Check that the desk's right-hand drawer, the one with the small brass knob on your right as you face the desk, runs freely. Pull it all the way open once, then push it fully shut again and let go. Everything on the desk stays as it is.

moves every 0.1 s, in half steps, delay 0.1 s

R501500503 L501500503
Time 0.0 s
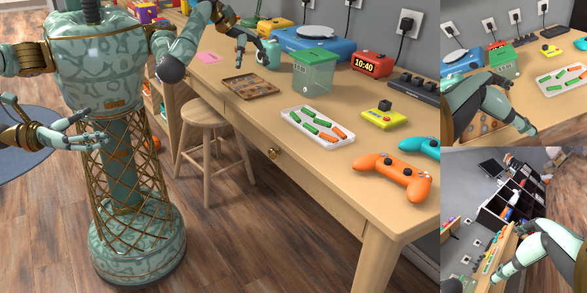C534 R434590411583487554556519419081t513490603i518589604m503590605e343565427 L522587485517588455417488445081t513510603i518411604m503411605e469580460

R501494503 L501494503
R501478503e504480498 L501480503e498484499
R500464504e504464498 L501468503e497470501
R500462504e505458496 L500464504e497464501
R501468503e505466496 L500468504e497470501
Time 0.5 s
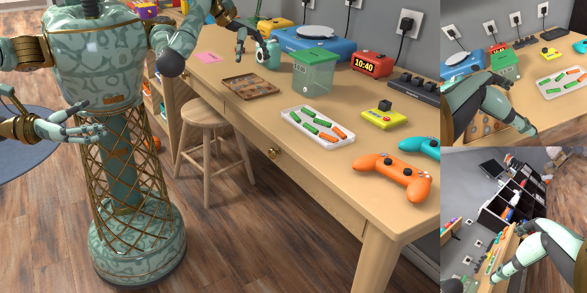C534 R434584411583487554556519419081t513490603i518589604m503590605e343559427 L522580485518588455417488445081t513510603i518411604m503411605e469573460

R501482503e508480495 L501482503
Re504494498
hold
hold
hold
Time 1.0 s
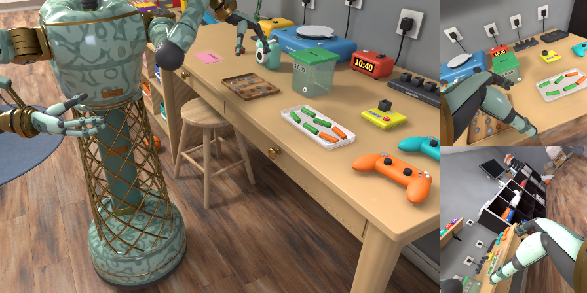C534 R434581411583487554556519419081t513490603i518589604m503590605e343556427 L522578485518588456417488445081t513510603i518411604m503411605e469571460

hold
L503502507501500503500
L508506510502500508500e506488501
L511510512502500515500e507474500
L515514514503500521500e511464505
L519518514505504526500e511452505
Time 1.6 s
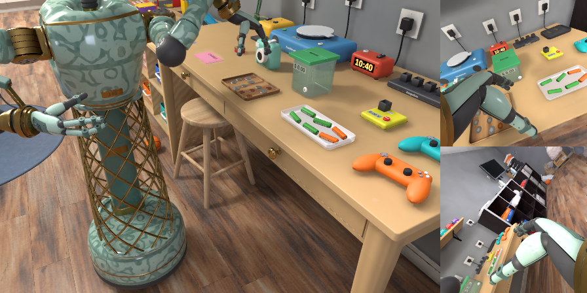C534 R434581411583487554556519419081t513490603i518589604m503590605e343557427 L523580487510590457419482444081t513510603i518411604m503411605e471565460

L520522510504512531500e517444511
L517524499502520532500e517440515
L516524486500530531500e512430522
L515518472498540527500e509426527
L512510454495550520500e508428533
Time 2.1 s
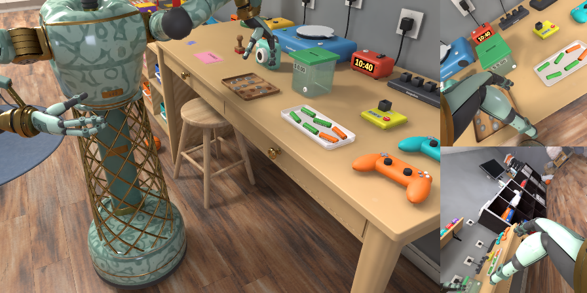C534 R434581411583487554556519419081t513490603i518589604m503590605e343556427 L527586485475589461418459460081t513510603i518411604m503411605e476546466

L510498438491556511500e502430539
L507482424487558502500e500436542
L504468418483558494500e497442543
L498456419480556487500e497450543
L495448424480550483500e495458539
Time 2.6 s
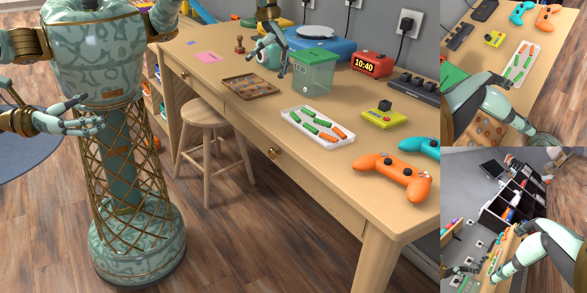C534 R434581411583487554556519419081t513490603i518589604m503590605e343556427 L529581466452584473412454512081t513510603i518411604m503411605e475529478

L492446436481540481500e495468535
L492454453482528484500e496478526
L493466470487518490500e499488516
L497484486494508494500e503494507
L499496497497502498500
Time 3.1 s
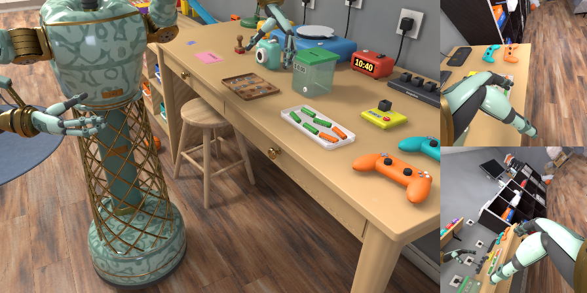C534 R434581411583487554556519419081t513490603i518589604m503590605e343556427 L527569452457587475415470544081t513510603i518411604m503411605e474523485

hold
hold
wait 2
L500502504
L499502506
hold
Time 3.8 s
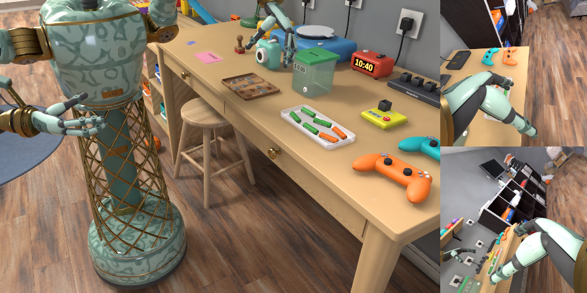C534 R434581411583487554556519419081t513490603i518589604m503590605e343556427 L527569452457586474415471545081t513510603i518411604m503411605e474522485

hold
hold
Le506498506
Le511486528
Le516480546
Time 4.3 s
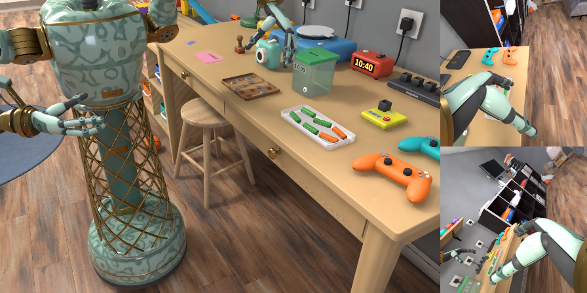C534 R434581411583487554556519419081t513490603i518589604m503590605e343556427 L527569452457586474415471545081t513510603i518411604m503411605e474521488

Le522482551
Le525488551
Le526494549
Le530498547
Le532502543
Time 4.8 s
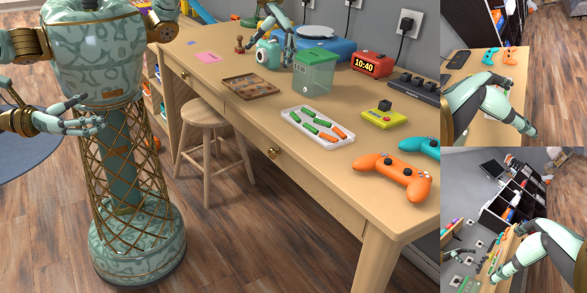C534 R434581411583487554556519419081t513490603i518589604m503590605e343556427 L527569452457586474415471545081t513510603i518411604m503411605e481517503

Le531508541
Le532512539
Le534516535
Le536520534
Le536524529
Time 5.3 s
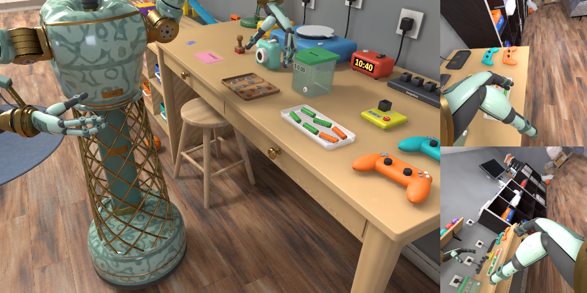C534 R434581411583487554556519419081t513490603i518589604m503590605e343556427 L527569452457586474415471545081t513510603i518411604m503411605e489520515

Le537528528
Le539532524
Le540536520
Le537540516
Le536542510
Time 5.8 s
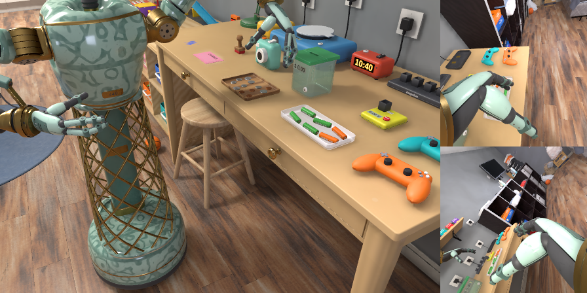C534 R434581411583487554556519419081t513490603i518589604m503590605e343556427 L527569452457586474415471545081t513510603i518411604m503411605e499529523

R497502501499500502500t500506501i500494501m500493500 L497506501503502495500t500494501i500506501m500507500e530536505
R496512500500500504500t500512501i500488501m500488500 L496520500508508486500t500488501i500512501m500512500e514516492
R497520498499498509500i500487501m500488500 L493534496515512479500i500513501m500512500e501498484
R495522497499498509500t500512500i500489500m500488500 L490542494518516476500t500491500
R495526497500498512500t500508501i500496500m500497500 L488546493519516474500t500491501i500505501
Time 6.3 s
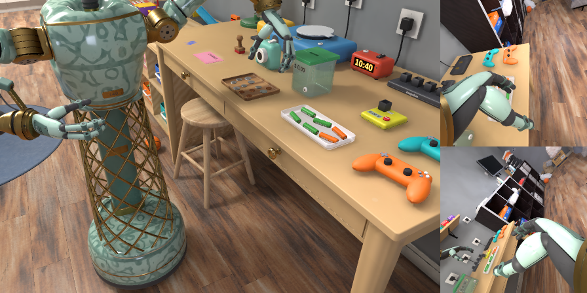C534 R434585411583492555555521419061t513502605i518575606m503577605e344556427 L527576451467594486416478549062t513498604i518424606m503423605e502533522

R494532499500498514500t500502500i500500499m500499500 L490544494519516474500t500498500i500500499
R494538499499498516500t500507500i500497500m500498500 L490544494519516474500t500491500i500503500m500503500
R495540497498498518500t501522497i500486499m500491499 L490546494517516473500t501476497i500514499m500508499
R495542497498498518500t500499500i500498500m500499500 L493546493517516473500t500501500i500501500m500501500
R495542497498498518500t500495500m500499500 L493546493519516474500t500506500i500498500m500501500
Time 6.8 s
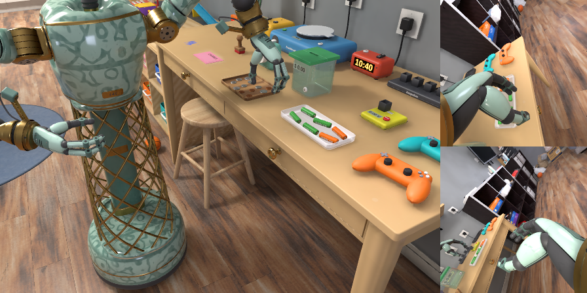C534 R433596410582505557553529420037t513518604i518565605m503570605e347555425 L526589449493599507420490559038t513481604i518434606m504428605e499528514

R495540497498498518500 L490546494518514476500
R495540497498496518500 L490546494516514475500e485496448
R495540497498496518500 L492546495517516473500e482500442
R495542497497498520500 L492546495519516474500e475500435
R496542495500498519500 L490546496518516476500
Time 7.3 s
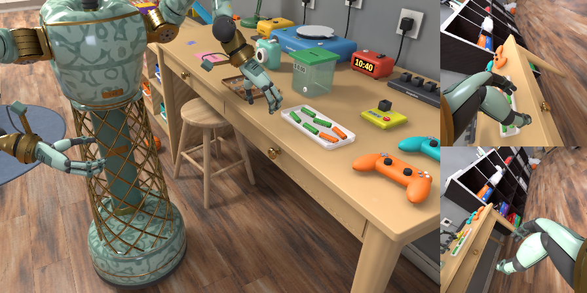C534 R431608408578520559549537421052t513507605i518571605m503572605e353554422 L524603448520595524428498569054t513493605i518427606m503427605e493526499

R497540498500498519500 L490548496518516476500
R497540498498498518500 L492548495519516474500
R497540498498498518500 L492548495519516474500
R497540498498498518500 L492548495516516475500
R497540498498498518500 L492548497516516475500
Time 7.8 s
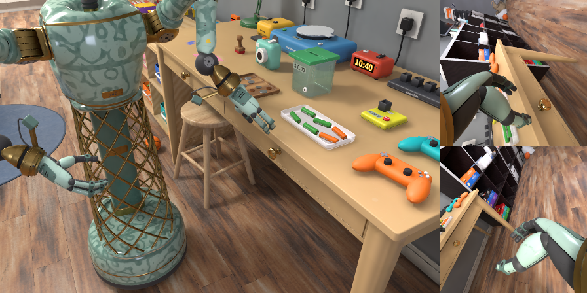C534 R430620407572533560544545422052t513507605i518572605m503572605e359555420 L523616446547582534440501580054t513493605i518427606m503427605e487533481

R498536499498498515500 L492550497519516474500
R498528499499498513500 L493550496519516474500
R498522499498498511500 L493548496518516476500
R498518499499498509500 L494544499515514479500
R499514502500500507500 L494534499511510483500
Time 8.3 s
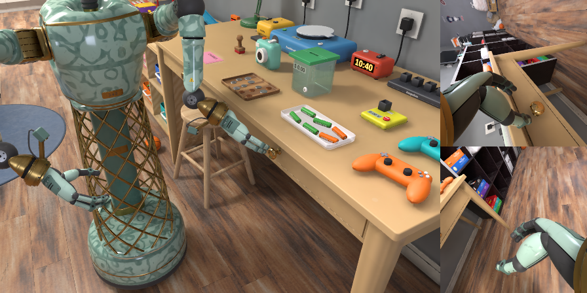C534 R430629405567542562540549423052t513507605i518572605m503572605e365556418 L522628444570561537453500588054t513493605i518427606m503427605e481548468

R501508503 L497516501505506492500
R500502504499500502500
L500500504500500500500
hold
hold
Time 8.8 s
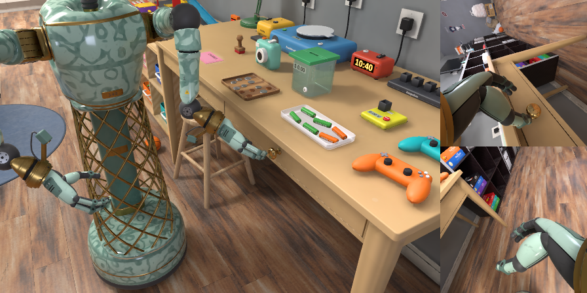C534 R429630405566544561539550423052t513507605i518572605m503572605e366557418 L521630444573557537455500589054t513493605i518427606m503427605e479551466

hold
hold
L502498501
R501500506
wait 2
R499498502 L514510511
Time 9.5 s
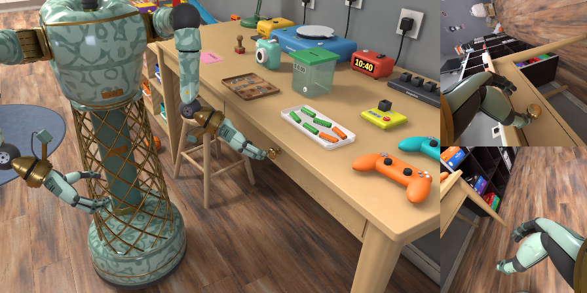C534 R430630406566544561539550423052t513507605i518572605m503572605e366557418 L522630444573557537455500589054t513493605i518427606m503427605e479551466

L528518520
L535524524
L538526526
L531522522498500499500
L524516518t500496500i500503500m500504500
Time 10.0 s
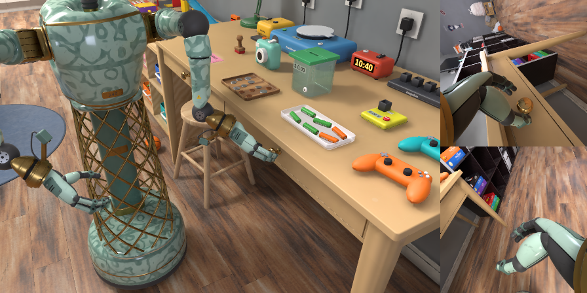C534 R430630406566544561539550423052t513507605i518572605m503572605e366556418 L530636449573557537455500589054t513493605i518427606m503427605e485556467

L521514515m500505500
L518512513t500496500i500503500m500505500
L509506508t500496500i500504500m500505500
Lt500496500i500504500m500505500
Lt500496500i500504500m500505500
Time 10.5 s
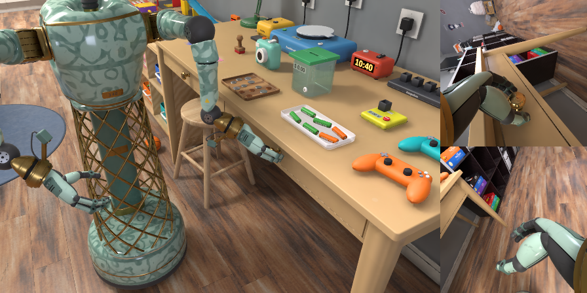C534 R430630406566544561539550423052t513507605i518572605m503572605e366556418 L534639451573557537455500589042t513488605i518432606m504434605e487559468

Lt500496500i500505500m500505500
Lt500496500i500505500m500505500
Lt500496500i500506500m500505500
Lt500496500i500506500m500505500
L499500502t500495500i500501500m500505500
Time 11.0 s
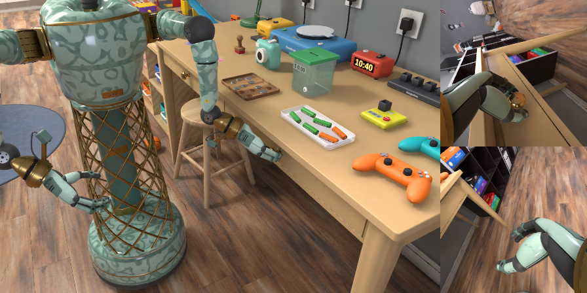C534 R430630406566544561539550423052t513507605i518572605m503572605e366556418 L534639451573557537455500589030t513483605i518438606m504441605e487559468

Lt500495500m500505500
Lt499500500m500505500
Lm500506500
Lm500507499
L497500501m500507499
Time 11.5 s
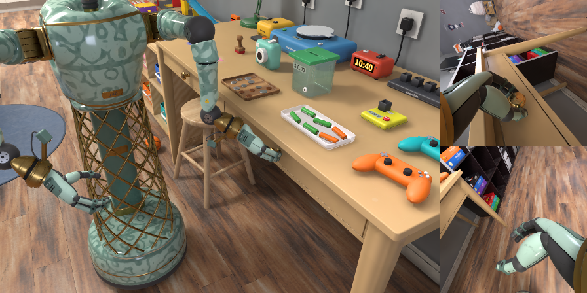C534 R430630406566544561539550423052t513507605i518572605m503572605e365556418 L534639451573557537455500589028t513482605i518438606m503446606e487559468

L491500499m500508499
L485500498
L482500496
L469500490t501487497i500509498m501509496
R496500502 L453498480t502476493i499516496m502513493
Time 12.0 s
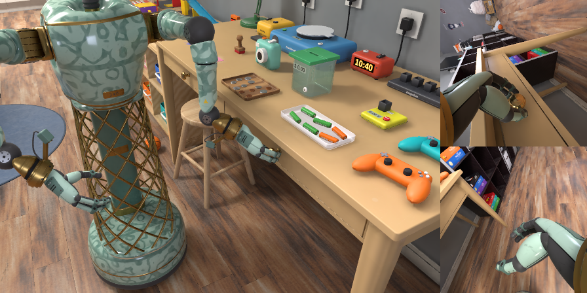C534 R430630406566544561539550423052t513507605i518572605m503572605e366556418 L533639451573557538454501589027t512481605i518439606m501443609e486559467

L430498468t503469488i499521493m503518490
L410498456
L398498448
L400498449m502518491e455512482
L405498453t502472489e462516486
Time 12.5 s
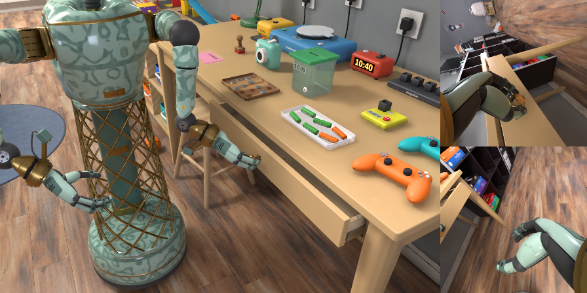C534 R429630406566544561539550422052t513507605i518572605m503572605e365557418 L513639441573557538454501589024t514478604i518440605m502443608e474560462

L410500456m502518492e465520488
R501500503 L413498458e476522492
L417498460e489532495
L427498466e489532495
L441498473e482522496
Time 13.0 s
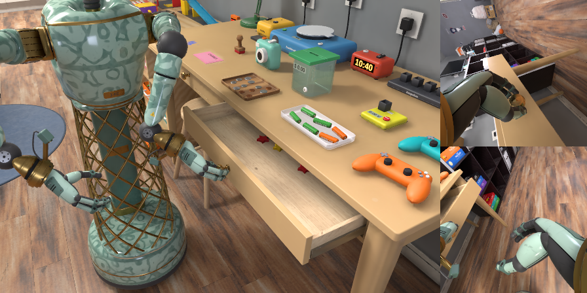C534 R430630406566544561539550423052t513507605i518572605m503572605e365557418 L494639431573557538453500588024t513478604i518440605m501444608e469567460

L459498482e487516499
L475498491e494510499
hold
hold
hold
L489498498t501485496i500510498m502509497
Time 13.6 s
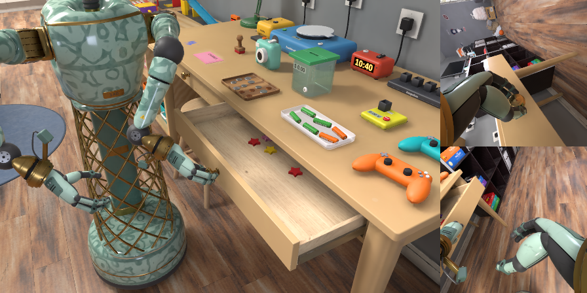C534 R430630406566544561539550423052t513507605i518572605m503572605e365557418 L490639429573557538454500589024t513478604i518440605m501444608e468568460

Lt500501500i500501500m500501500
L492498497t500502500i500499500m500499500
L494498499t500503500i500498500m500498499
L497498501t500503500i500497500m501497499
Lt500507500i500492500m501492497
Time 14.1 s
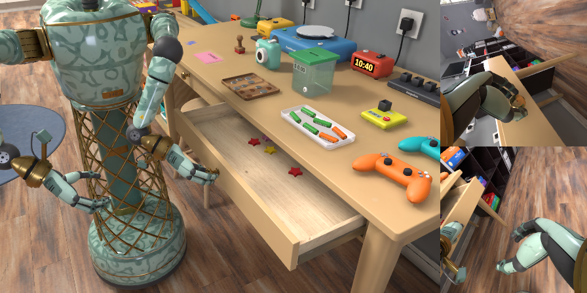C534 R429630406566544561539550423052t513507605i518572605m503572605e365557418 L490639429573557537455500589032t513482605i518437605m501438609e468568460

Lt500511500i500489500m501487496
R502498504 L500498504t500508500i500493500m502488496
L491490499i500499500m502495498
R505500503 L476478492m501501500e494498499
R519502507 L461458490e496490500
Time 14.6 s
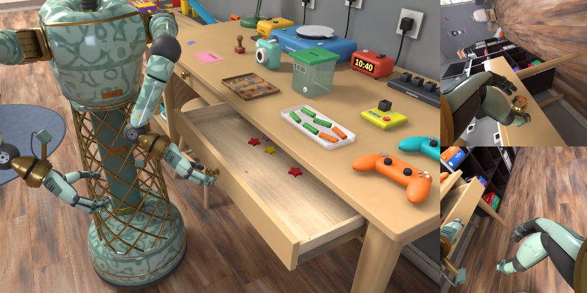C534 R430630406566544561539550423052t513507605i518572605m503572605e366557418 L487637428573557537455500589050t513491605i518429606m503428605e467567460

R537506513501500498500 L457440494m500503500
R557508519 L465420507
R576510521 L478406520
R588512524 L496402533
R594514527 L515408544
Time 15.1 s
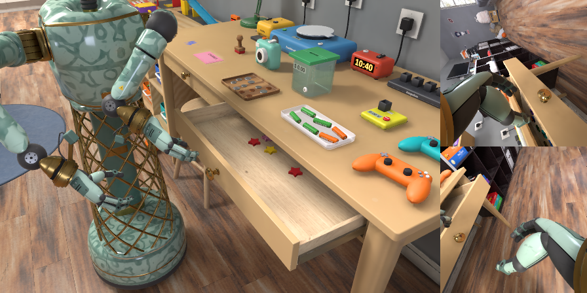C534 R447632410566543562540550423052t513507605i518572605m503572605e376562417 L479614430573557536455501590049t513491605i518430606m503430605e467549463

R595512528 L542426554
R594510530e579526513 L564446561
R588508533e573520519 L574464560
R578504534 L572476554
R559502527 L558484543e547486541
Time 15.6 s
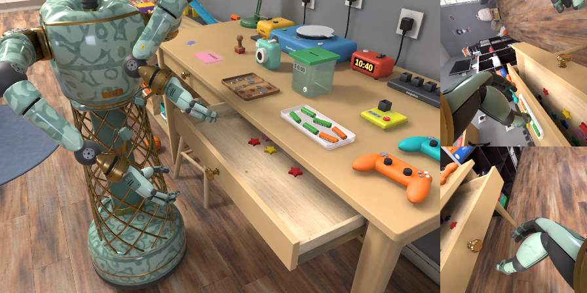C534 R472635418566543562540550423052t513507605i518572605m503572605e395568420 L495600445573558536455501589049t513491605i518430606m503430605e481533477

R538500521 L538490530
R516498512 L518496516
R501500506
R496500502
hold
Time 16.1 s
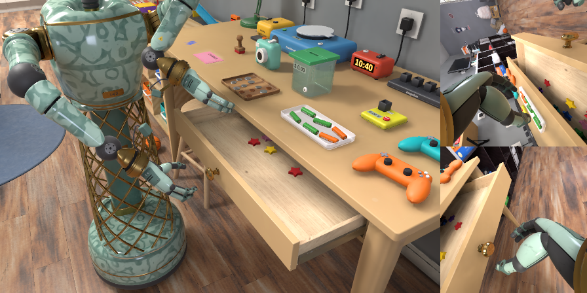C534 R478635420566543562539550423052t513507605i518572605m503572605e399570422 L501599449573557537455500589049t513491605i518430606m503430605e485532481

R498500503
R509504512
R524506522
R534508528
R535510531497500501500
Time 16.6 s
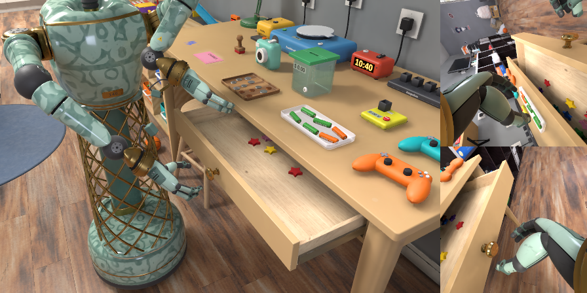C534 R483636424566543562540550423052t513507605i518572605m503572605e404572425 L501599449573557537455500589049t513491605i518430606m503430605e485532481

R530508528
R522506521t500504500i500495500m500496500
R517506518m500495500
R513504517t500504500i500495500m500495500
R507502511t500504500i500495500m500495500
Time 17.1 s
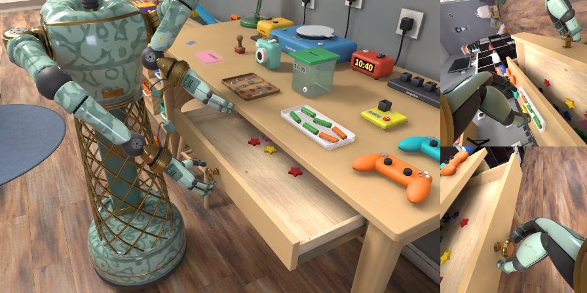C534 R491639429566544561539550423044t513510605i518567605m503567605e410575430 L501599449573557537455500589049t513491605i518430606m503430605e485532481

Rt500504500i500495500m500495500
R495498504t500504500i500495500m500495500
Rt500504500i500495500m500495500
Rt500504500i500496500m500495500
Rt500505500i500501500m500495500
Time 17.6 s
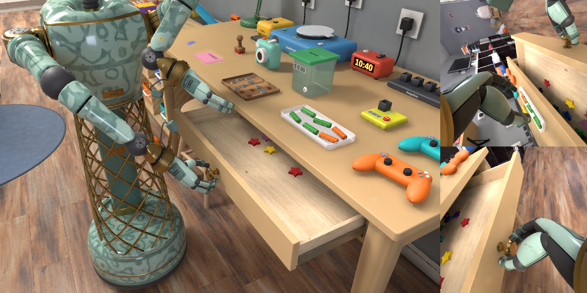C534 R492639429566544561539550423032t513516605i518561605m504560605e411575431 L501599449573557537455500589049t513491605i518430606m503430605e485532481

Rt500505500i500501500m500495500
R492498505t500502500i500498500m500499500 L496498502
Rt501513497i500490498m500496498
Rt501521494i499485497m500493497
Rm500492497
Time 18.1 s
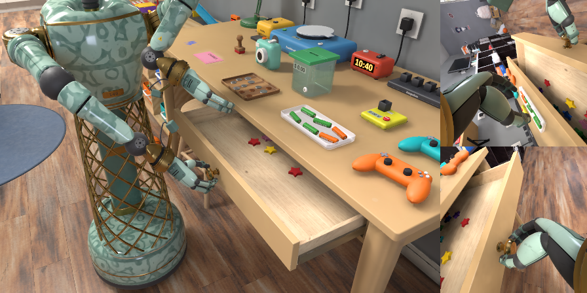C534 R491639429566544561539550423028t513519605i518560605m503558605e411575430 L501599449573557537455500589049t513491605i518430606m503430605e485532481

Rt501521494i499485496m500491497
R490500501t502520494
R485500498t502523493i499483495m501490497
R479500496t503526491i499481494m501489496
R474500493t502529489i499479493
R459498486
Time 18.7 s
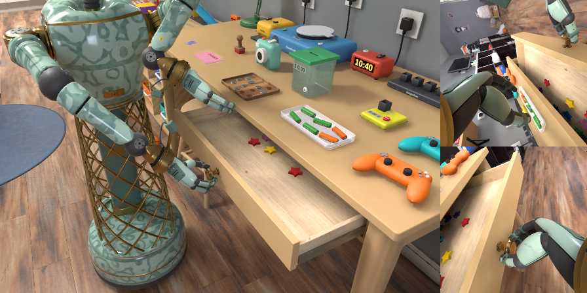C534 R491639429566543562540550423027t514519605i518560605m503558605e409575429 L502599449573557537455500589049t513491605i518430606m503430605e485532481

R439498476
R422498466t501528489
R408498459
R399498454
R394498451
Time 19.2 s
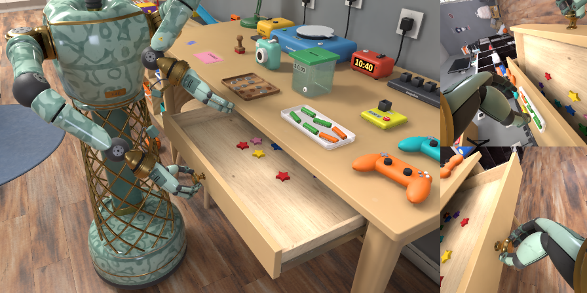C534 R476639422566543562540549423026t516520604i519560606m503558606e392574420 L501599448573557537455500589049t513491605i518430606m503430605e484532480

R391498451e451464484
R393498452
R394498451
R394498451
R401498455
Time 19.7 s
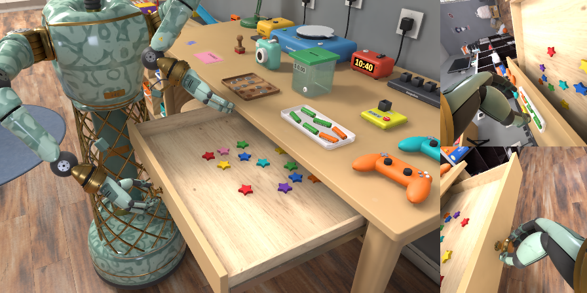C534 R451639409566543562540549423026t516521604i519561606m503558606e378568417 L501599449573557537455500589049t513491605i518430606m503430605e485532481

R413498462
R429498470
R444498477
R454498483
R460498485
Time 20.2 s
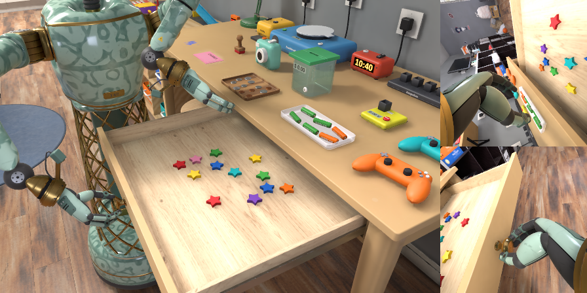C534 R434639400566543562540549423026t516521604i519561606m503559606e372566417 L501599449573557537455500589049t513491605i518430606m503430605e485532481

R462498486
R462498486
R467498489
hold
Rt500526490m501487495
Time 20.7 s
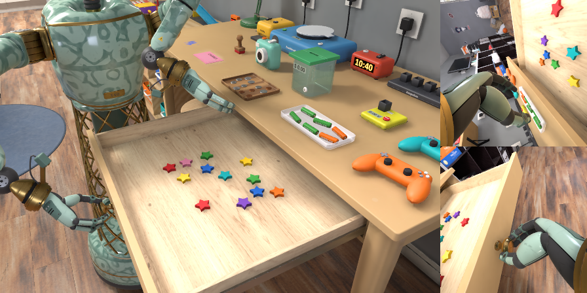C534 R429639398566543561540549423026t516521604i519562606m503559606e370566417 L501599449573557537455500589049t513491605i518430606m503430605e485532481

hold
hold
R485498498
R482498496
R480498495
R478498494
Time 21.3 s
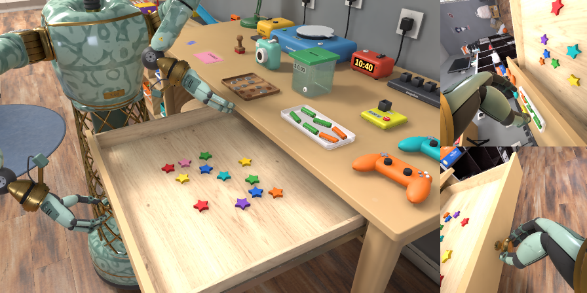C534 R429639398566543562540549423026t516521604i519562606m504559606e370566417 L501599449573557537455500589049t513491605i518430606m503430605e485532481

R476498492
L494498501
L493498500
hold
hold
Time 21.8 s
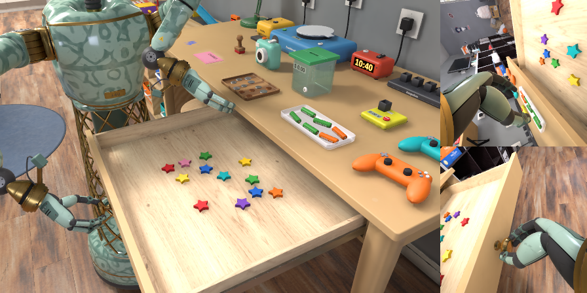C534 R428639397566543562540549423026t516522604i519562606m504559606e370567417 L501599449573557537455500589049t513491605i518430606m503430605e485532481

R485500498
R493500503
R506498509
R519498514
R541498525
